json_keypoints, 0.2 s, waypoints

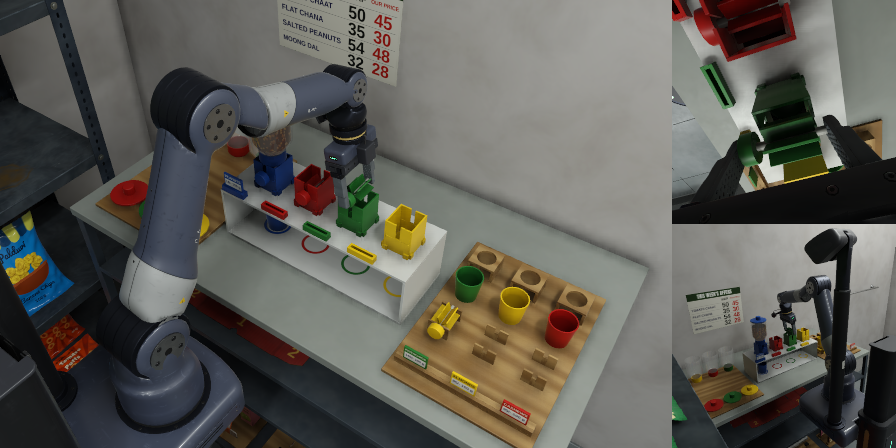R 547 -73 229, 0 -16 -99, 100 1 0, 81. Base. Camera -264 -594 1053, 59 42 -69, 58 -81 1
{"arm": {"points": [546.2, -53.0, 347.6, 496.3, -73.0, 229.0, 597.2, -72.0, 229.3]}, "base": [0.0, 0.0, 0.000]}

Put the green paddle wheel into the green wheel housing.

{"arm": {"points": [545.5, -53.9, 341.4, 498.8, -73.2, 222.4, 594.8, -72.3, 223.3]}, "base": [0.0, -0.1, 0.000]}
